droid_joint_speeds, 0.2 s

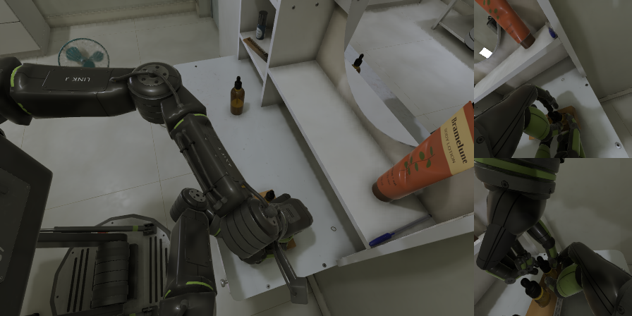R joints 88 7 -120 95 -149 103 23, 571 -64 39, 87 14 -48, 15 -99 -1, 7, tips 15 33 123, 15 64 125, 7 45 63, -10 43 56, -22 42 51. L joints 88 -3 -92 68 52 -88 92, 578 -64 70, 0 0 -100, -94 -34 0, 27, tips 15 -25 125, 23 -67 126, 7 -68 126, -10 -40 66, -22 -39 59. Torso joints 279. Base. Camera 428 -161 594, 13 50 -86, 98 -19 4

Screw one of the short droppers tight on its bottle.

[0.01, 0.00, 0.00, 0.00, 0.01, 0.00, -0.01, 1.00, 0.000, 0.000, 0.000, 0.000, 0.000, 0.000, 0.000, 0.000, 0.000, 0.000, 0.000, 0.000, 0.000, 0.000, 0.000, 0.00, -0.61, 0.01, -0.99, 0.13, -0.68, 0.93, 0.83, 0.001, -0.032, 0.000, 0.000, 0.030, 0.000, 0.000, 0.029, 0.000, 0.000, 0.000, 0.000, 0.000, 0.000, 0.000, -0.003, 0.000, 0.000, 0.00]
